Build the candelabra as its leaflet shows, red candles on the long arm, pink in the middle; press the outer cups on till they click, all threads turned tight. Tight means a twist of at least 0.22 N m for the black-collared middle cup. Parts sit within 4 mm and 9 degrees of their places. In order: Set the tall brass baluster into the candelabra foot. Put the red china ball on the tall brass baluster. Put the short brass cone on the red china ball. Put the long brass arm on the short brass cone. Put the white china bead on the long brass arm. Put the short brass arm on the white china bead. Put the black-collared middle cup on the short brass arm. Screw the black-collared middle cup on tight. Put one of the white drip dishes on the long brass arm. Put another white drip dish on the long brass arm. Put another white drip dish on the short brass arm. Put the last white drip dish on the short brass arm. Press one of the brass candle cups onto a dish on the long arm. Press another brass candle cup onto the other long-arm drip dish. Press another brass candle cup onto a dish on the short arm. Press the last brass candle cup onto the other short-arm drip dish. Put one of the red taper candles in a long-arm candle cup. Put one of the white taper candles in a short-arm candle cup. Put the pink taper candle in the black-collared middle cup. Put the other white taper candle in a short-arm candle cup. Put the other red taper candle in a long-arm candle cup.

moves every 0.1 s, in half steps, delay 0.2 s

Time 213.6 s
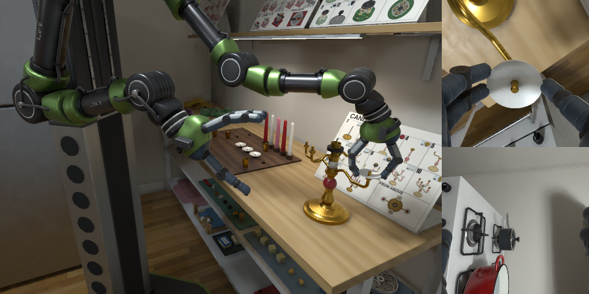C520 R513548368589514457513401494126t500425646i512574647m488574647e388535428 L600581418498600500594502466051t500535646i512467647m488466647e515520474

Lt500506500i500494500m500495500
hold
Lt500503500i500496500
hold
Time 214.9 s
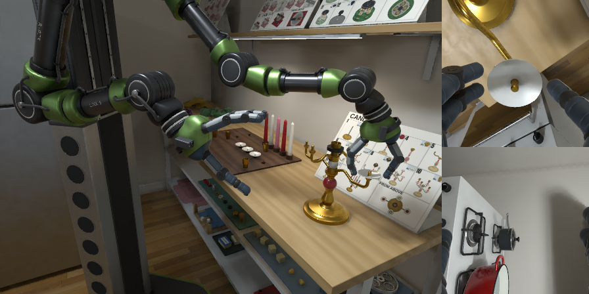C520 R513548368589514457513401494126t500425646i512574647m488574647e388535428 L600579418498600500594502466063t500541646i512461646m488460647e514520474

L493376514500498500500
L488374531500494500500
L473412561500484500500
L461462592500474500500
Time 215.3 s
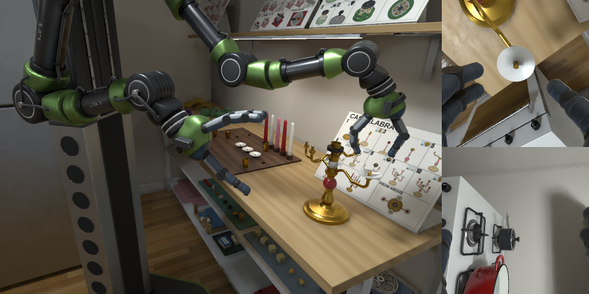C520 R513548368589514457513401494126t500425646i512574647m488574647e388535428 L600560419499600500594501467063t500541646i512460646m488460647e514520475

L452512615500468502500
L448540623500464502500
L450554625500464502500
L448558623500464502500
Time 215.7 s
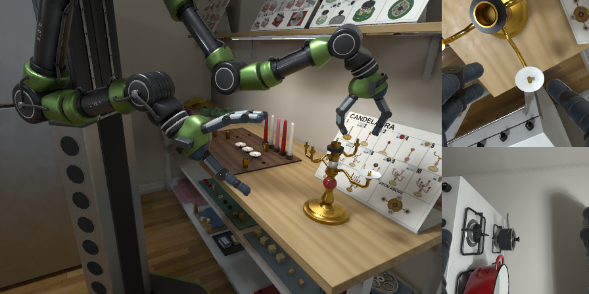C520 R513548368589514457513401494126t500425646i512574647m488574647e388535428 L593558436499600499599501483063t500541646i512460646m488460647e507530484

L450558623502464502500
L448558621502464502500
L450558621502466500500
L450558621502466500500
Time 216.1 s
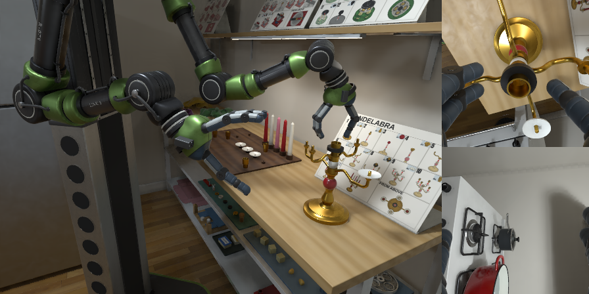C520 R513548368589514457513401494126t500425646i512574647m488574647e388535428 L585568457498600499600502505063t500541646i512460646m488460647e496539495

L450558621502466500500
L448558621500464500500
L450556621500464500500
L450556621500466500500
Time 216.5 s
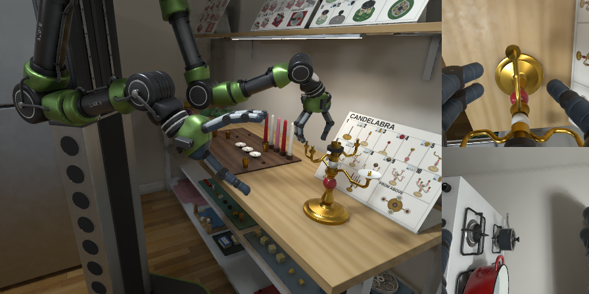C520 R513548368589514457513401494126t500425646i512574647m488574647e388535428 L576578478499600499597502525063t500541646i512460646m488460647e483545505

L450556619502466502500
L448558619502466502500
L448558619502466500500
L448558619502464500500
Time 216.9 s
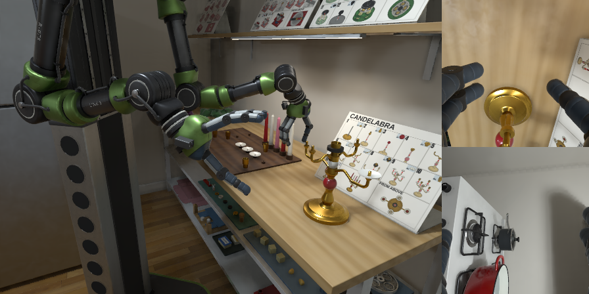C520 R513548368589514457513401494126t500425646i512574647m488574647e388535427 L568588498498600498590502544063t500541646i512460646m488460647e471548511

L450556619502464500500
L450556619502464500500
L450556619502466500500
L450558619502466500500
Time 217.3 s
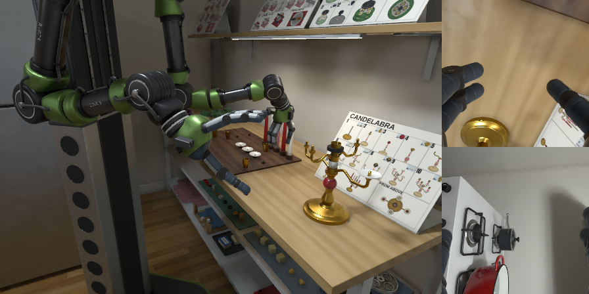C520 R513548368589514457513401494126t500425646i512574647m488574647e388535427 L560598519499600498578502562063t500541646i512460646m488460647e461548514

L450558619502466500500
L450558621502466500500
L450556619502466500500
L452554615502466500500
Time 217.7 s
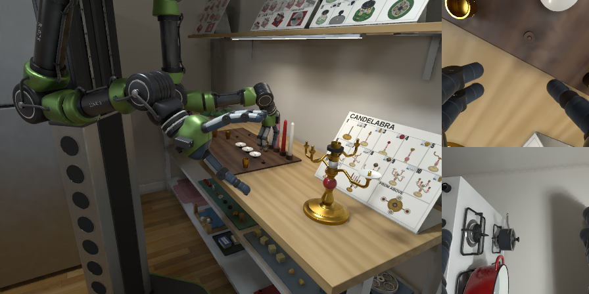C520 R513548368589514457513401494126t500425646i512574647m488574647e388535427 L552608539499600498564503577063t500541646i512460646m488460647e456548513

L459546598502470500500
L468538578502476500500
L479522549
L489510525
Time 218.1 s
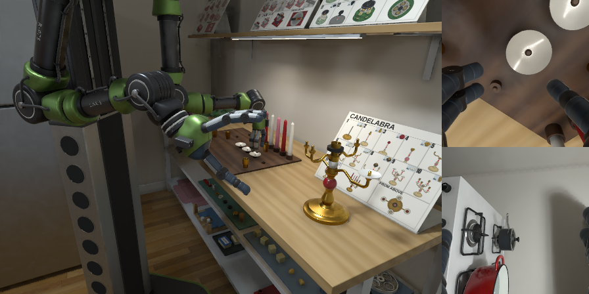C520 R513548368589514457513401494126t500425646i512574647m488574647e388535427 L545616557499600497549503587063t500541646i512460646m488460647e456548512

hold
hold
hold
hold
hold
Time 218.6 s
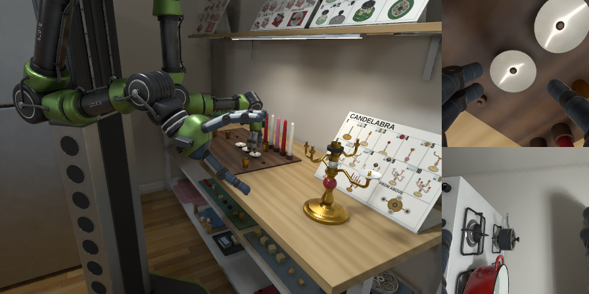C520 R513548368589514457513401494126t500425646i512574647m488574647e388535427 L544618560499600498547502588063t500541646i512460646m488460647e457548512

L500500498
hold
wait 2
L496514498500498500500
L496528496t500496500i500504500m500504500
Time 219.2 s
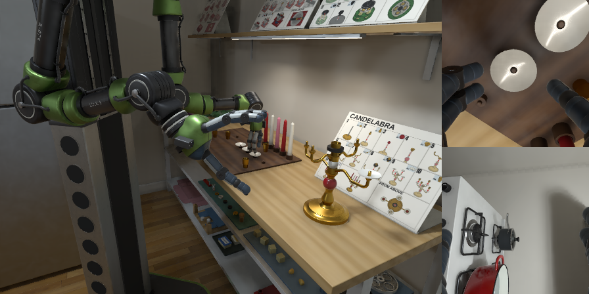C520 R513548368589514457513401494126t500425646i512574647m488574647e388535427 L544618560499600498547502588063t500541646i512460646m488460647e457548512

L496538496500498500500t500495500i500505500m500505500
L498538498t500495500i500505500m500505500
L498528500t500495500i500505500m500505500
L498514500t500499500i500501500m500501500
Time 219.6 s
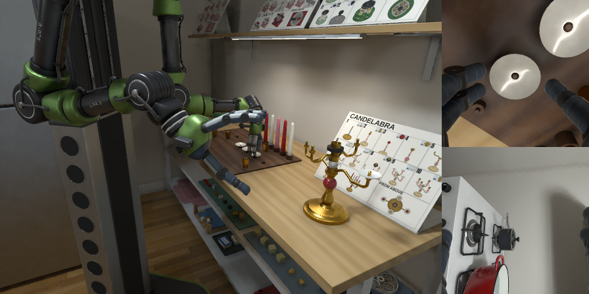C520 R513548368589514457513401494126t500425646i512574647m488574647e388535427 L543623559499600498546502589055t500537646i512464647m488464647e457548513

Lt500496499i500503499m500503499
Lt500492498i500505499m500506499
Lt500490498i500507499m500507499
Lm500507499
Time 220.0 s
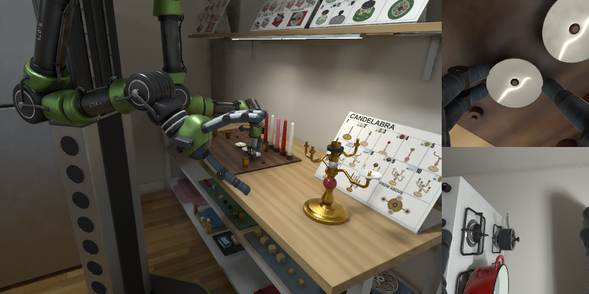C520 R513548368589514457513401494126t500425646i512574647m488574647e388535427 L543625559499600498546502589050t500534645i512467646m488466646e458548513

Li500507499m500508499
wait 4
L498496500
L498488500
L498478500
L498470500
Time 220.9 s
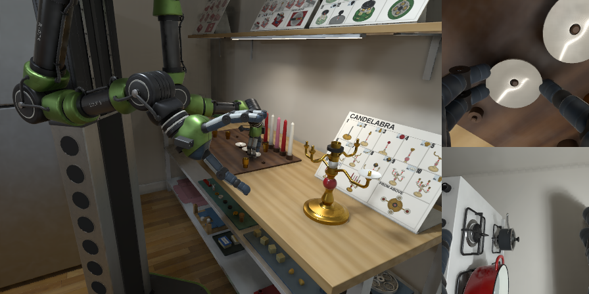C520 R513548368589514457513401494126t500425646i512574647m488574647e388535427 L543625559499600498546502589048t500533645i512468646m488467646e458548513

L498470500
L500478498
L500488498
hold
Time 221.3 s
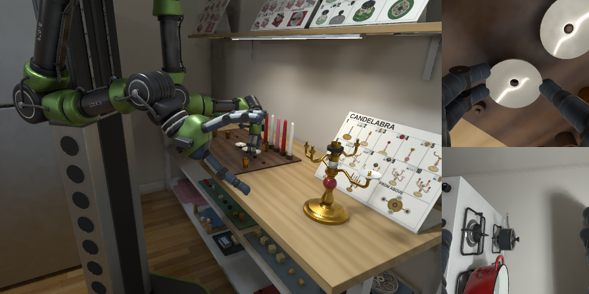C520 R513548368589514457513401494126t500425646i512574647m488574647e388535427 L543620559499600498546502589048t500533645i512468646m488467646e457548512

hold
hold
L505488484
L514476465500502500500
L525460439500506500500
